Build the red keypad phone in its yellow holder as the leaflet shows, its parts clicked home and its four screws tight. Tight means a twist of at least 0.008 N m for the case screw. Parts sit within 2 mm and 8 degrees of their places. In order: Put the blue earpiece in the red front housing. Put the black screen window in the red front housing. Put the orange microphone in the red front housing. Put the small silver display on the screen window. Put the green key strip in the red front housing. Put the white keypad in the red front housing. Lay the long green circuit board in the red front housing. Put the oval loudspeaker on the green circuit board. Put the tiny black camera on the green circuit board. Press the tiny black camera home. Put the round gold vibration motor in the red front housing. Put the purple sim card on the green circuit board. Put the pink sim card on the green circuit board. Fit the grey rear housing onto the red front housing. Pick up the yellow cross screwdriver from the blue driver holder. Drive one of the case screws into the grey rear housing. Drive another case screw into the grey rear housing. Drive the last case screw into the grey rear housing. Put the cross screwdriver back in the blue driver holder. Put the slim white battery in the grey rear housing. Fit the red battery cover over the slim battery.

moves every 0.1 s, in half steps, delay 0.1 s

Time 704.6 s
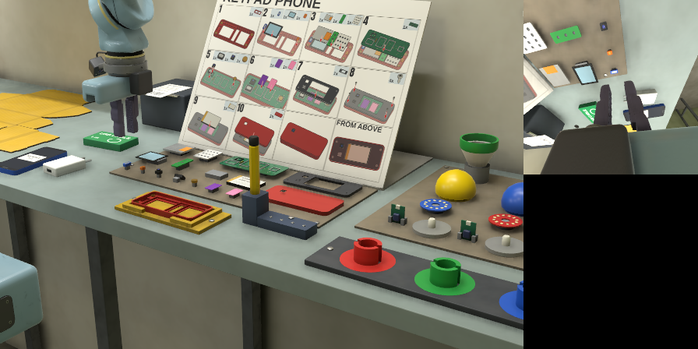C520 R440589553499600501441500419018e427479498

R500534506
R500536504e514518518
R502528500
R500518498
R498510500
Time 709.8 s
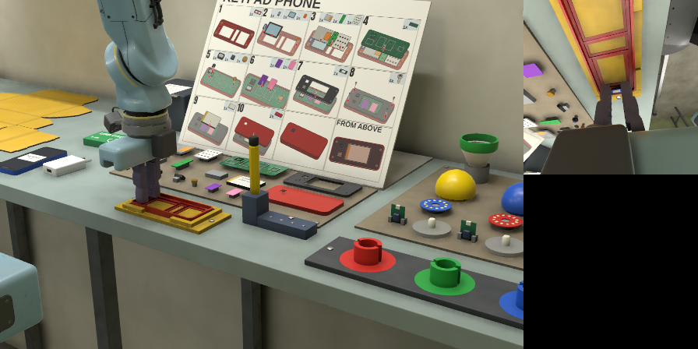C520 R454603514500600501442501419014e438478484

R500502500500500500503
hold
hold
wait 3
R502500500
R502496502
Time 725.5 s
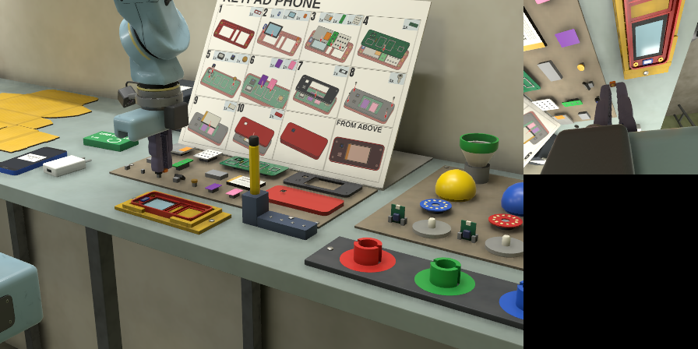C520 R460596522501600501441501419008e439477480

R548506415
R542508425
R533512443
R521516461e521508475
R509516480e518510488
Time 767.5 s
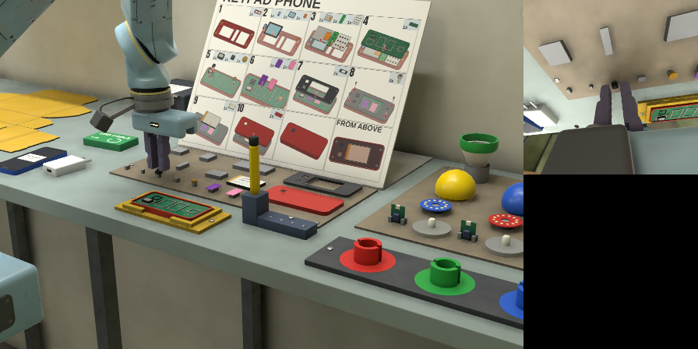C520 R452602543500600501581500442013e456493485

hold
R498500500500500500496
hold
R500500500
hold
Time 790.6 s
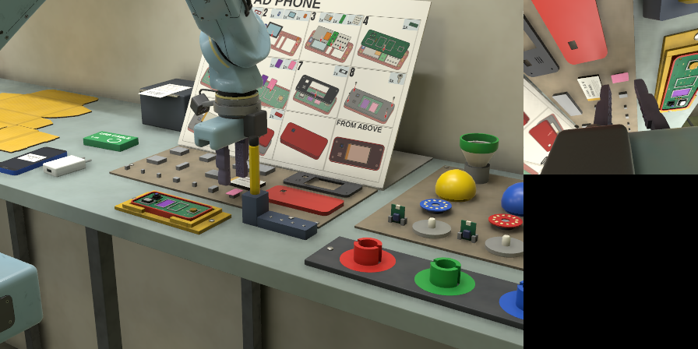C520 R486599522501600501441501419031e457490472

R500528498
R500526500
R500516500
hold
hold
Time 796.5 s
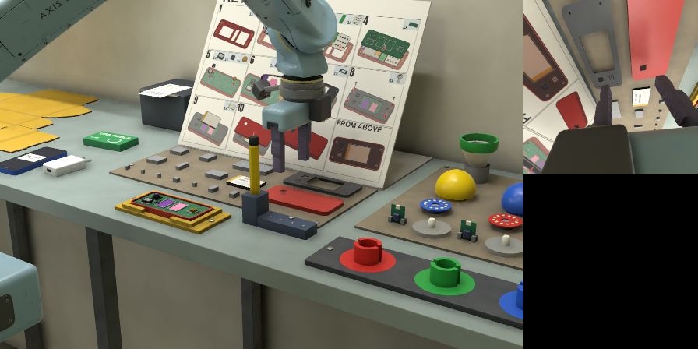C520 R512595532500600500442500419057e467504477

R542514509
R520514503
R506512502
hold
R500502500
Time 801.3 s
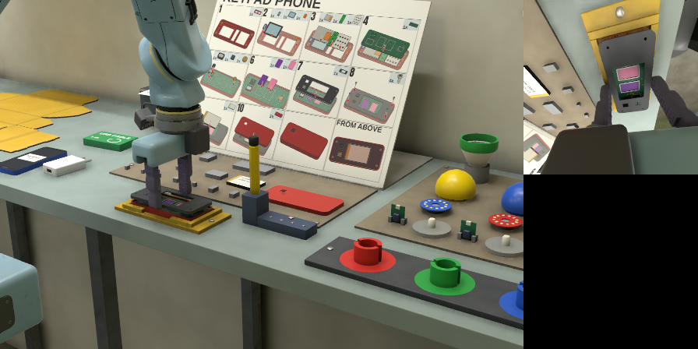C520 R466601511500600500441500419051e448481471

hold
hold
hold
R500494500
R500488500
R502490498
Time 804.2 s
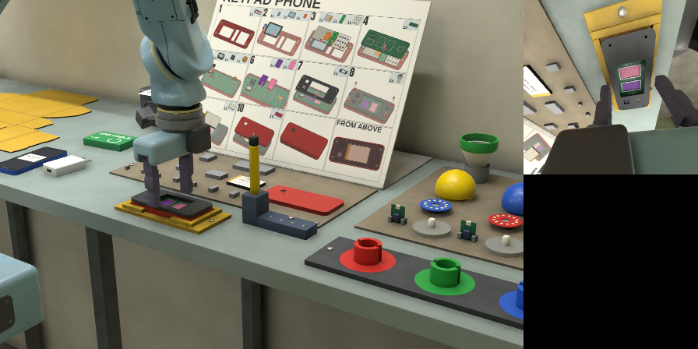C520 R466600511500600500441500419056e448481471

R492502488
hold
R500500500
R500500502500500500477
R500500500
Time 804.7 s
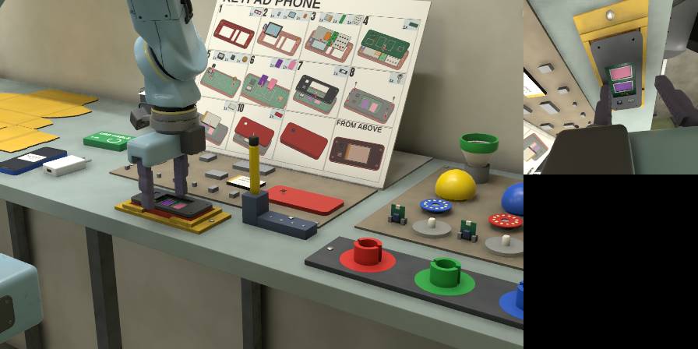C520 R465600509500600500441500419056e447480470

hold
hold
hold
R500504500
R500510500
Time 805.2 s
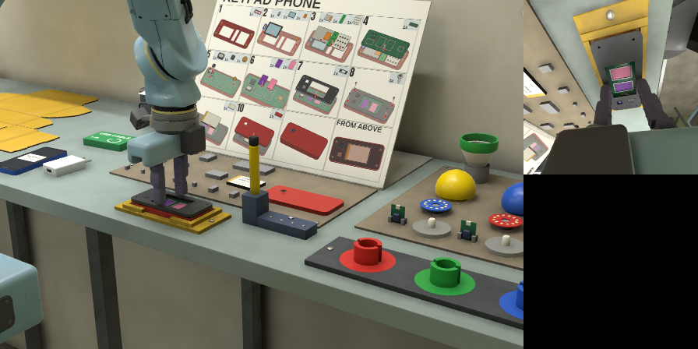C520 R465600509500600500441500419033e447480470

hold
hold
hold
R500510500
R500518500
R500524500
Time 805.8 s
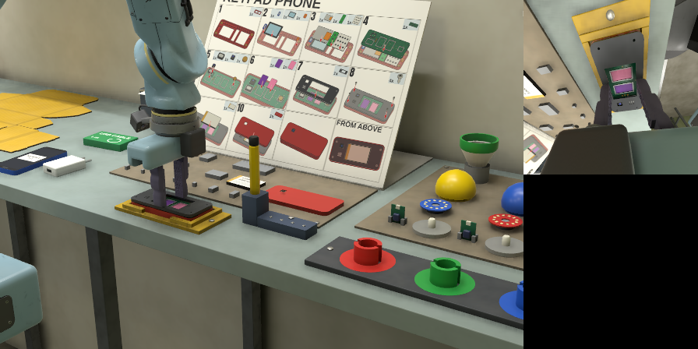C520 R465601509500600500441500419033e447481471

R500528500
R500528500
hold
hold
R500518500
R500504500
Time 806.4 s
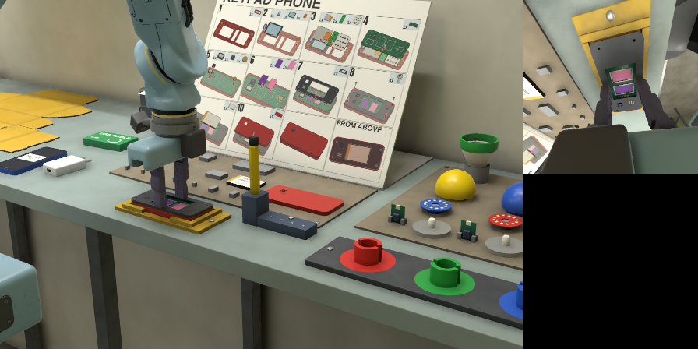C520 R465601509500600500441500419033e447481471

R502480500
R504450500e479476467
R510420498e467464451
R520412493500500500487
R536412489
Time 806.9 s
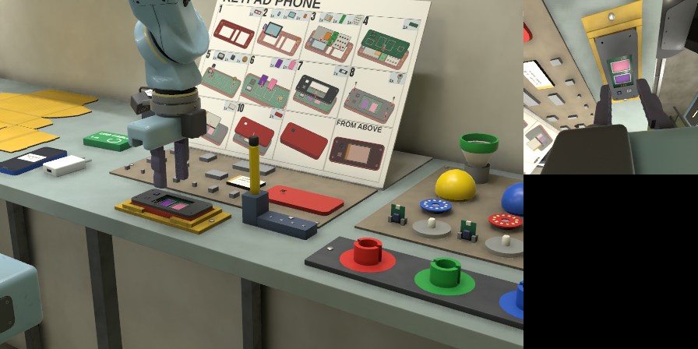C520 R466592509500600500441500419033e443476465

R550418485
R564432480
R575446476
R579468474e525512475
R575484476e535520479
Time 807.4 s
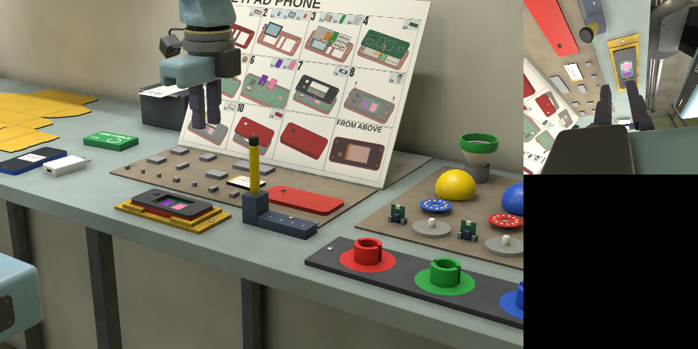C520 R480571504500600500441500419020e437471456

R562500480
R540512487
R520514493
R506512498
hold
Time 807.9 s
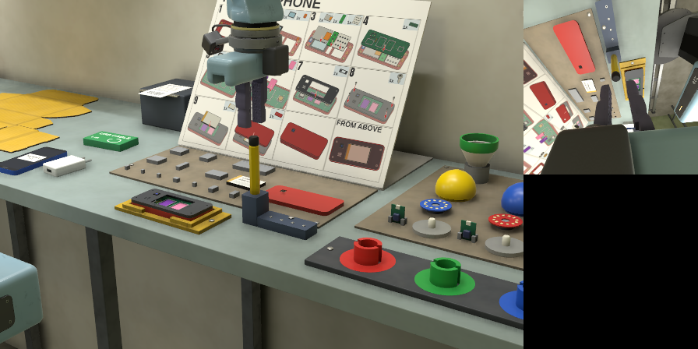C520 R494571500500600500441500419020e444476452

R500504500
hold
hold
hold
R500510502
R500520502
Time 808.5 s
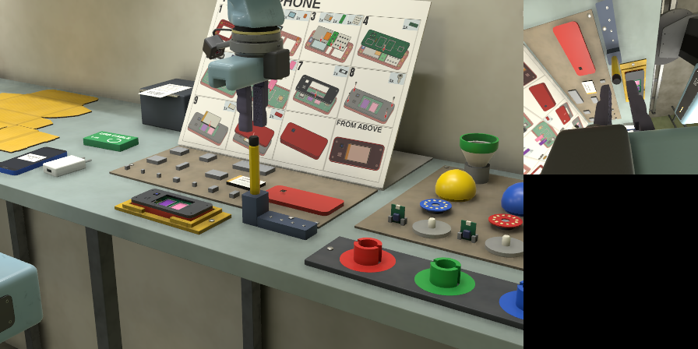C520 R494572499500600500441500419020e445476453

R502536500
R502546500
R500546500502500498500
R500540500
R500530500
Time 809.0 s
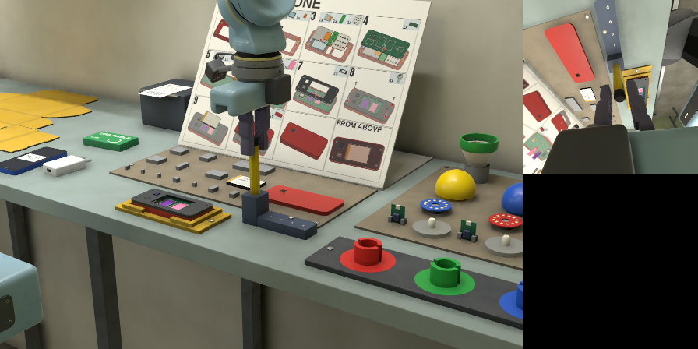C520 R494582500501600500441500419020e449480454

R502522500
R498518498
R496516496
R498510498
hold
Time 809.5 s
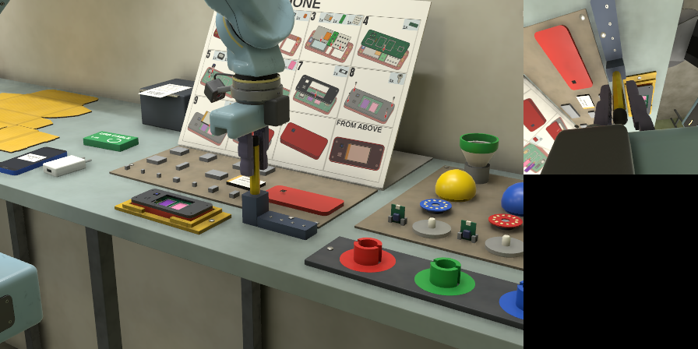C520 R494588499501600501441501419020e452482455

hold
R500500500500500500479
hold
hold
hold
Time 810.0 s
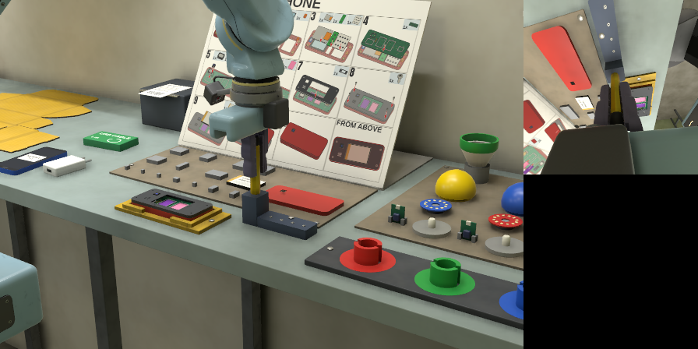C520 R494588499501600500441501419012e452482455

hold
hold
hold
hold
R502488502
R502476502e490492488
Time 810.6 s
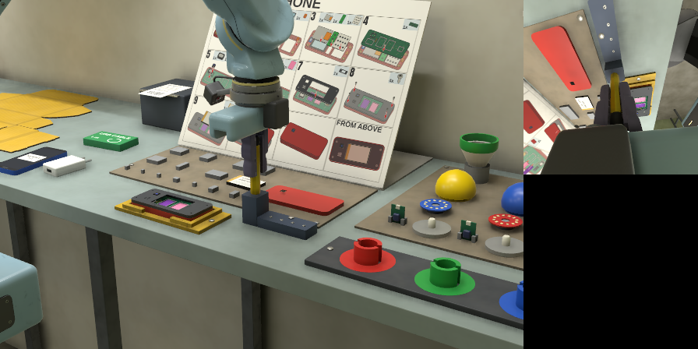C520 R494588499501600500441501419011e452482455

R500456502e482484484
R502444500502494500500
R506450494500462500500
R512466488500426500500
R516484486500406500500
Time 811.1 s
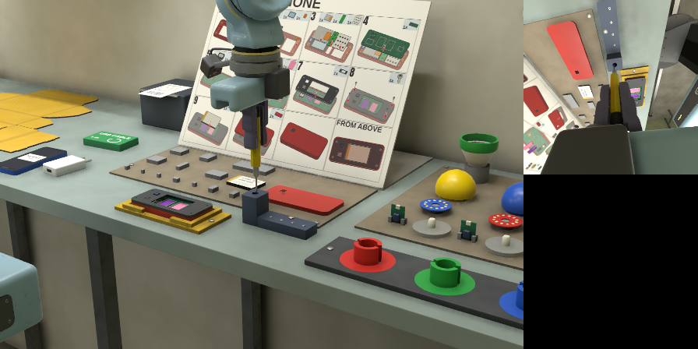C520 R494578499501600500451501413011e448478452

R516494484500400500500e519516462
R516502484500396502500e525522457
R514508482500400502500e523524463
R514512482500402500500e523524467
R514516482500410500500e523524469
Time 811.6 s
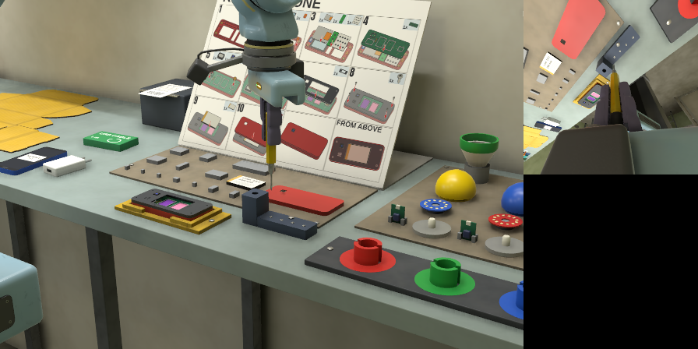C520 R498576494500600501541501409011e452483442

R512526486500434500500
R506534494500462500500
R502528498500482500500
R500516498
R500508498
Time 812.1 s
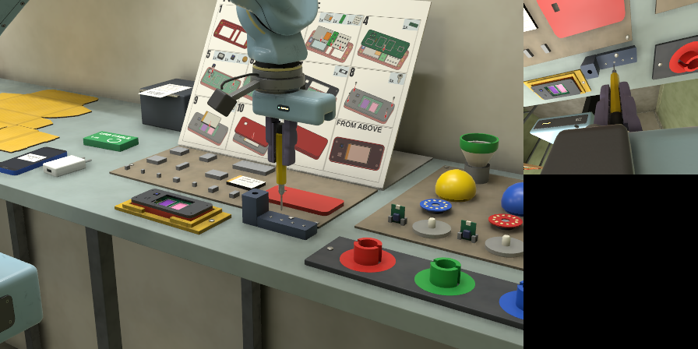C520 R500583491500600500581500441011e458488437

R500504500
hold
hold
R498504500
R498508500
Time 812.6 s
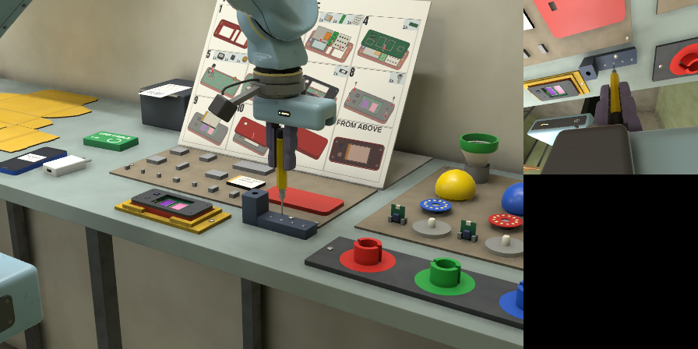C520 R500584491500600500581500441011e458489437

R498510500
R500508500
hold
hold
hold
R500486500
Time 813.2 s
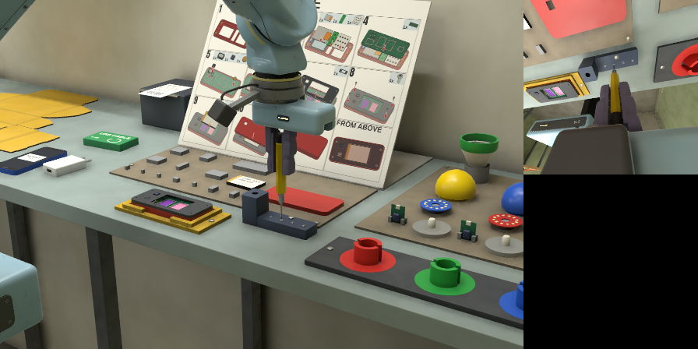C520 R500585491500600500581500441011e459489437

R496470502500506500500
R474462507500532500500
R450468511500564500500
R432476516498588500500e431438552
R424484518498602500500e414432580
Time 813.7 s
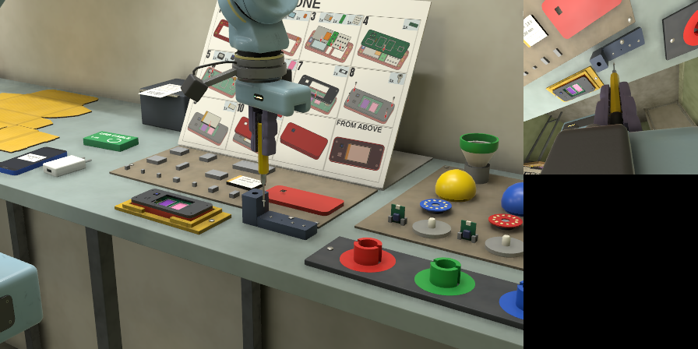C520 R491578493500600500548500412011e448479443

R428488520500602498500e422446570
R434490518500602498500
R440496516500598500500
R444498517500596500500
R444498519500596500500
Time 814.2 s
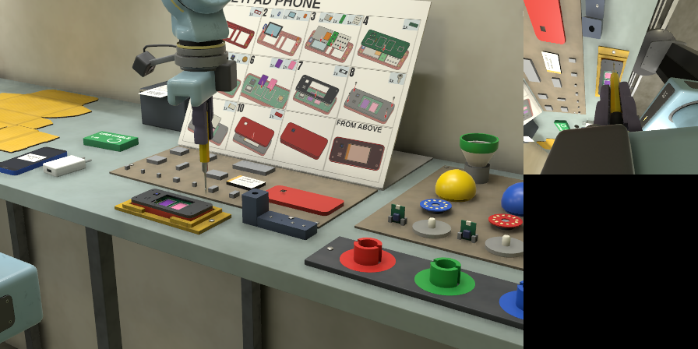C520 R475576498501600500467501406011e433469456

R446498519500596500500
R450500519498594502500e467488523
R452502519500594502500e470492519
R453502521500594500500e471492521
R455504521498592500500e473494523
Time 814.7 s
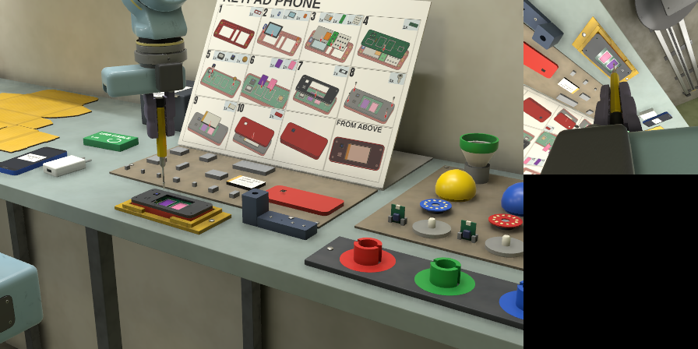C520 R461576503500600500405500468011e422465463

R457508523498592500500e477496523
R464512519500578498500e485498520
R474512515500558498500
R486514508500534500500
R496512502
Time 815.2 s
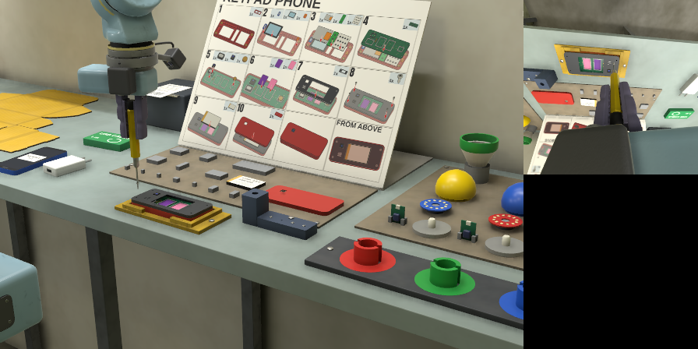C520 R451579509500600499406500535011e417464469

R500508500
R500504500
R500502500
hold
hold
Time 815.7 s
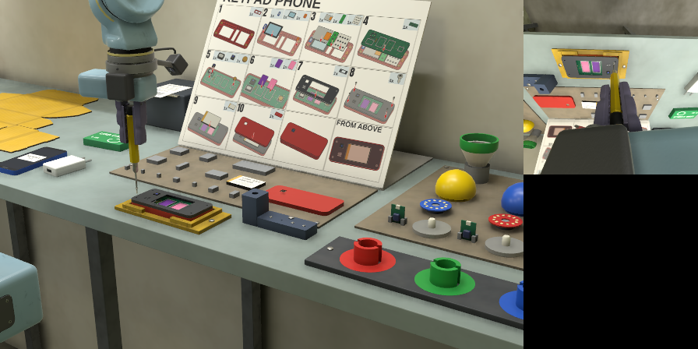C520 R451580509500600500407500537011e418465471

R498502506500456500500
R498502510502412502500
R500502510502396502500
R500500506500394502500
R498500506500394500500e520504483
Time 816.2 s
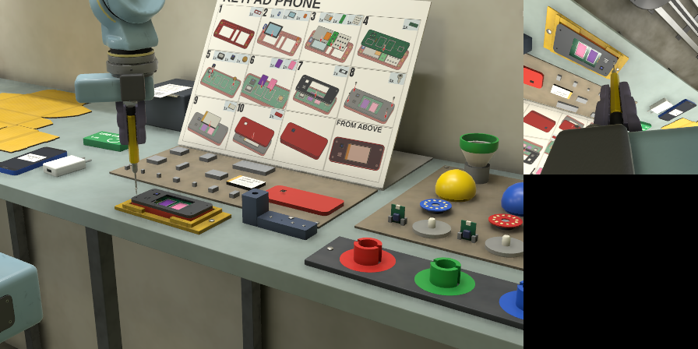C520 R451581510500600500403500476011e420466470

R496500506500396500500
R496500504500396502500
R496500504500398502500
R498500502500420500500
R498500500500448500500
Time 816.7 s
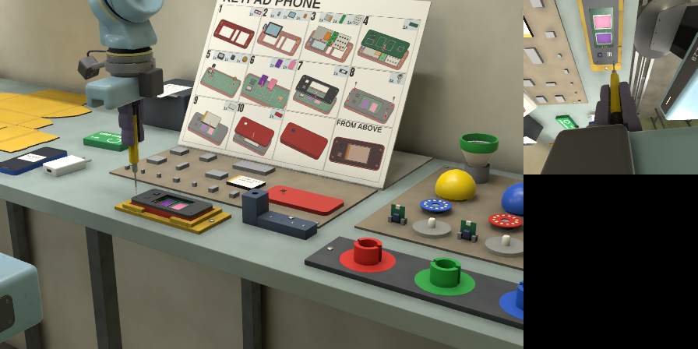C520 R450581512500600500463500407011e425467466

R498500500500472500500e508502490
R498500500500488500500
hold
hold
hold
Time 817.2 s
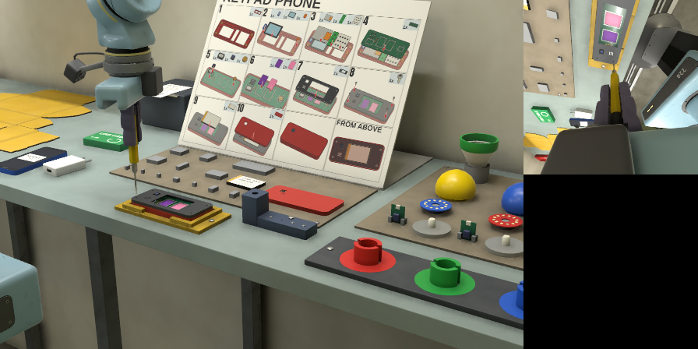C520 R449581512500600499481499402011e427467464

R498500500502456500500
R496500502502412502500
R496500500500396502500
R494500498500394500500e527508477
R494500496500394500500
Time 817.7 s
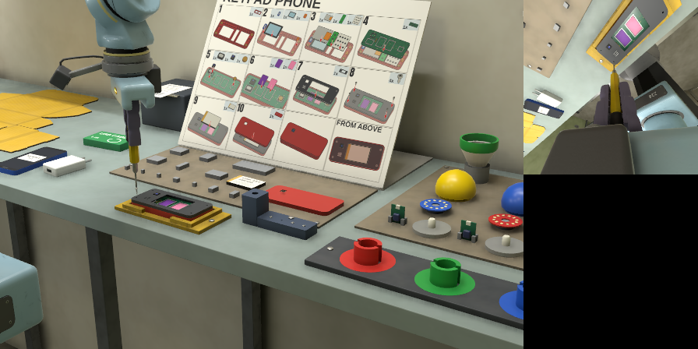C520 R448581512500600500552500414011e431469460

R496500496500396502500
R496500496500396502500
R498500494502400500500e525516473
R500500496502422500500
R500500498500448500500
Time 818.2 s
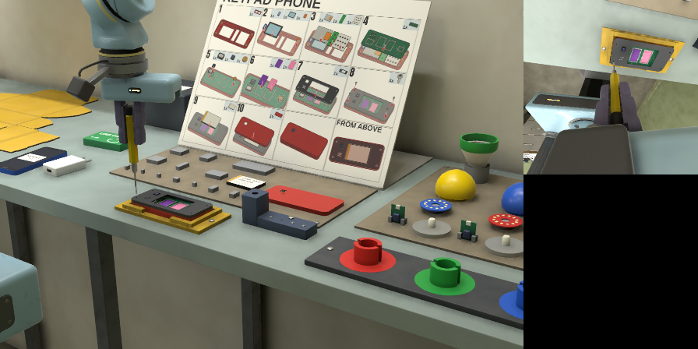C520 R448581511500600500598500482011e437471455

R500500500500472500500
R500500498500488500500
R500500500
hold
hold
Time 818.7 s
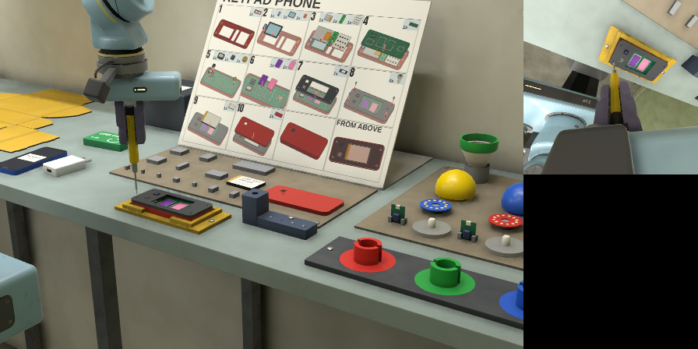C520 R447581511500600500600500501011e439472453

hold
R500500496500456500500
R500500494500412502500e529518473
R502500494500394502500
R504500496500396502500
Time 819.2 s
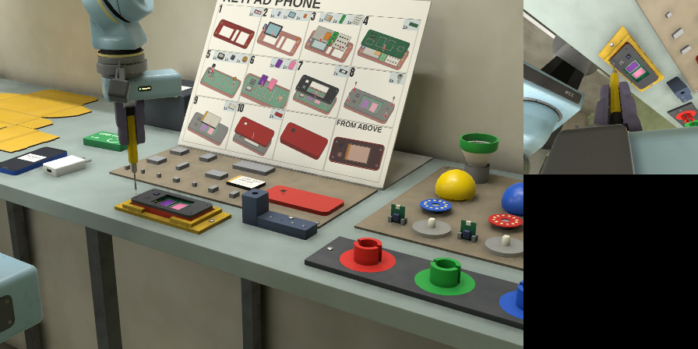C520 R448581510500600500591500542011e442474451

R502500496500394500500e535526473
R504500496502394500500
R506500498502398502500
R504500498500402502500
R504500500500420502500
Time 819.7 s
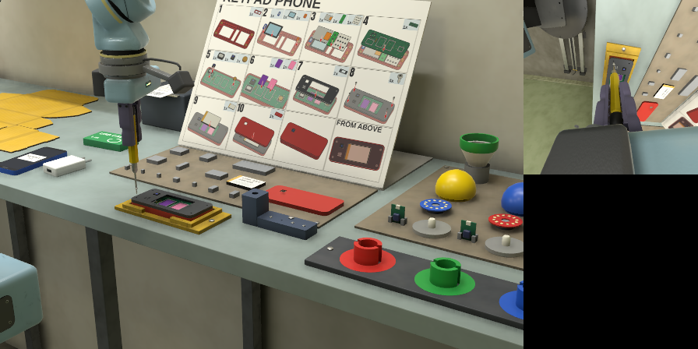C520 R449581509500600500516500599011e450481444

R504500500500446500500e518516492
R502500500500472500500
R500500500500488500500
R500500500500496500500
hold
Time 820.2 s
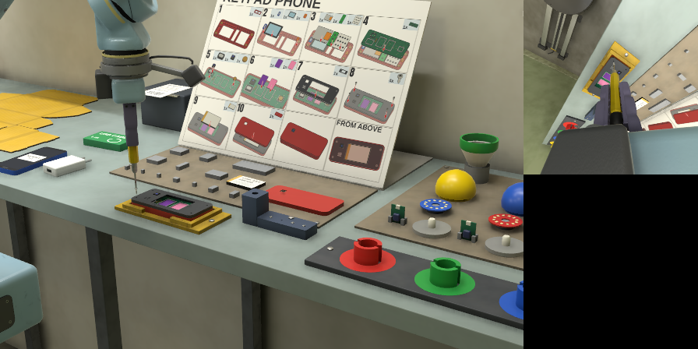C520 R449581509500600500480500598011e454484441

hold
R500502500
R500506498
R500508498
R500508500
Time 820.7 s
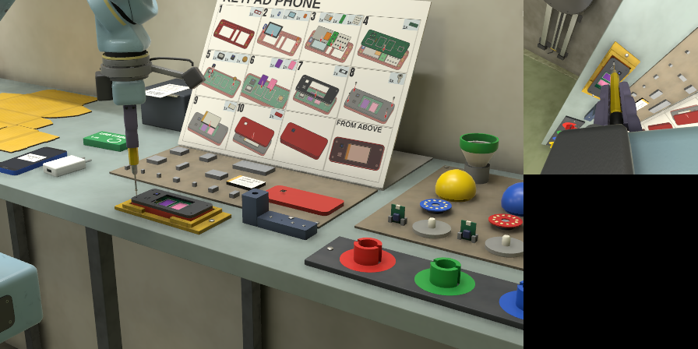C520 R449581509500600500480500598011e454484441

hold
R500504500
hold
hold
R500500500
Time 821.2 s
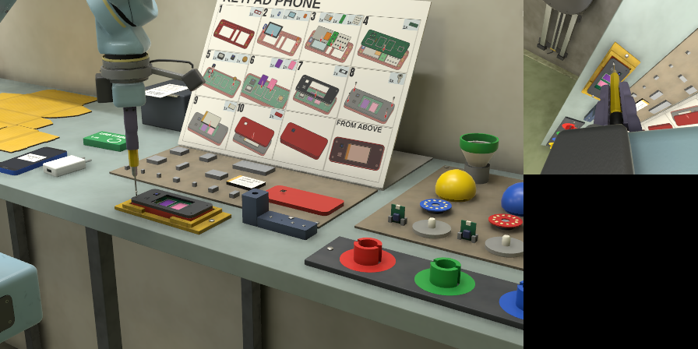C520 R449582509500600500480500598011e455485442

R500496500
hold
R498498502
hold
R500502500
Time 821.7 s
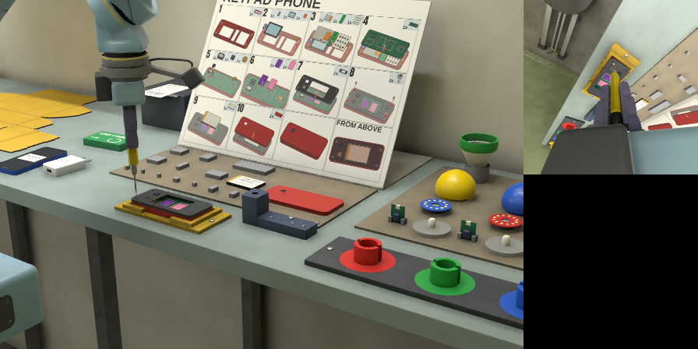C520 R449581509500600500480500598011e454484442

R500504500
R500506500
hold
hold
hold
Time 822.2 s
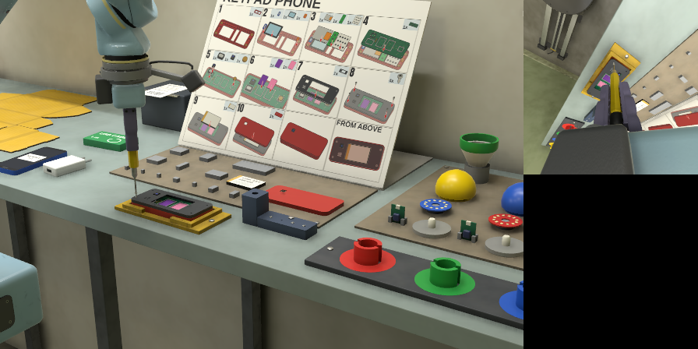C520 R449582509500600500480500598011e455485442

R500504500
R502508498
R502510498
R500508500
R500506500
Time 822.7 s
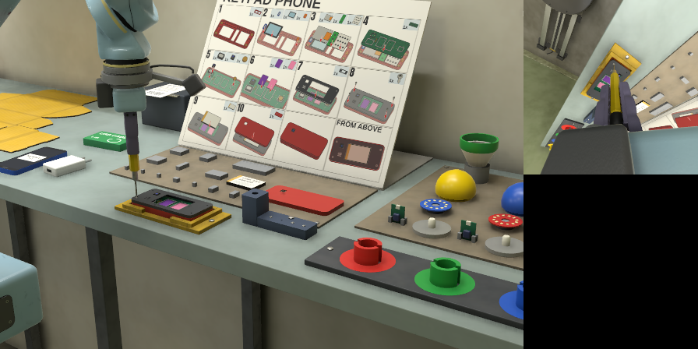C520 R449584509500600500480500598011e456485443

R500506500500508500500
R498506498498544500500e459464531
R496506498498584500500e416430562
R494506500498604498500e412434568
R494504500498610498500
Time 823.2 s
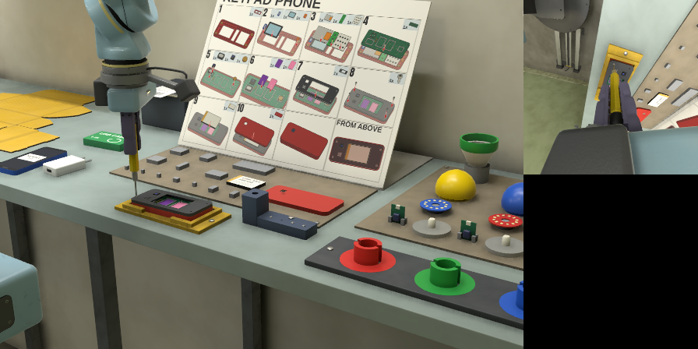C520 R448584509500600500521500598011e447478449

R496504502498614498500
R496504504500616498500
R498504504498614498500
R498506506498618500500
R500506506498618500500
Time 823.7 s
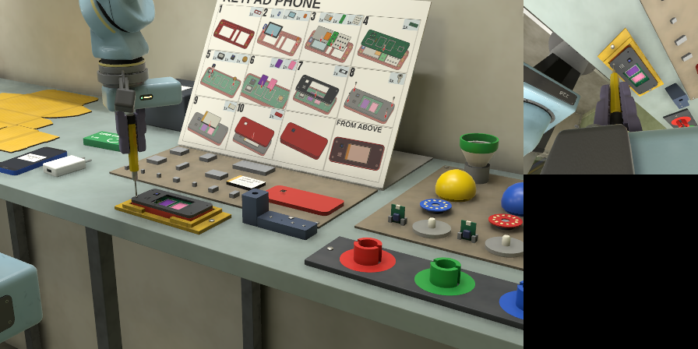C520 R447584510500600500595500530011e434470460

R502506506500620498500e479494529
R502506506500620498500
R504506506500622500500
R506506504498618500500
R506506504498618500500
